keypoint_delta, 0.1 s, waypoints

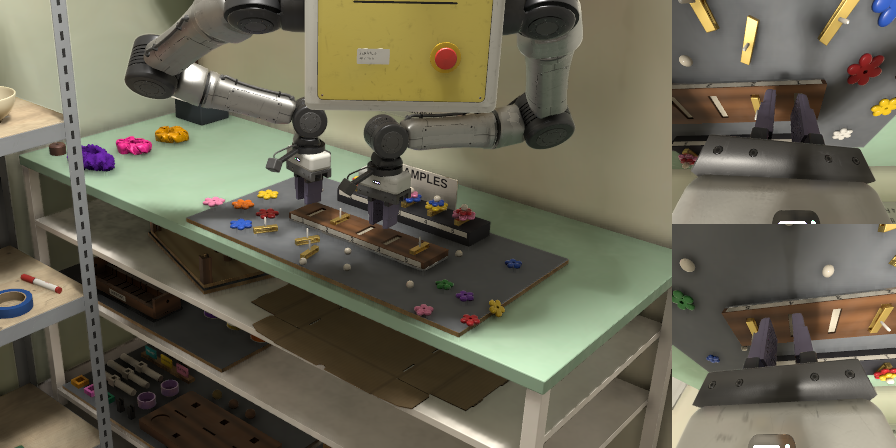R 105 736 1676, 0 100 0, -79 0 61, 22. L -49 740 1808, 0 100 0, -58 0 81, 22. Base. Camera 836, 1 41 91, 100 -1 0

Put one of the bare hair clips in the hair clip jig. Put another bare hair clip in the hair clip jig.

R425516504501500502498500499 L434520495508500504492500495 B500500500
